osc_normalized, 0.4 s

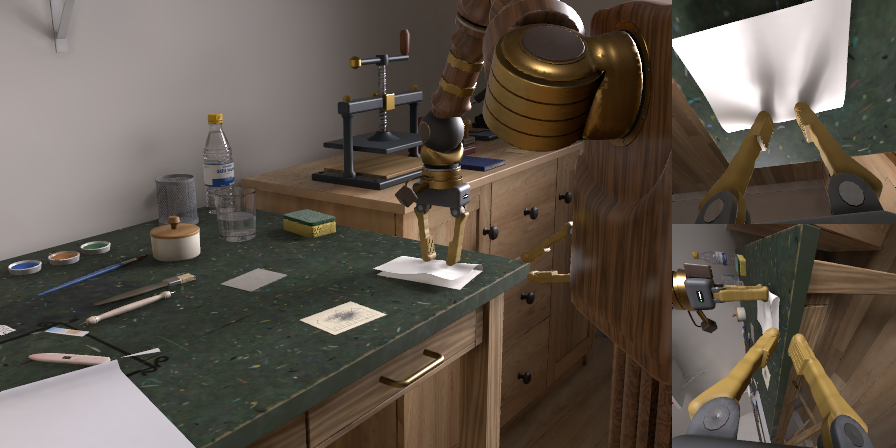R 351 123 798, 60 68 -43, -41 -20 -89, 14. L 488 238 781, 0 0 -100, 65 76 0, 28. Camera -722 514 1176, 96 -8 -26, -9 -100 -3

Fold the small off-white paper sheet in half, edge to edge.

[0.000, 0.000, 0.000, 0.000, 0.000, 0.000, 0.72, -0.006, 0.006, 0.091, 0.000, 0.000, 0.000, 0.44]
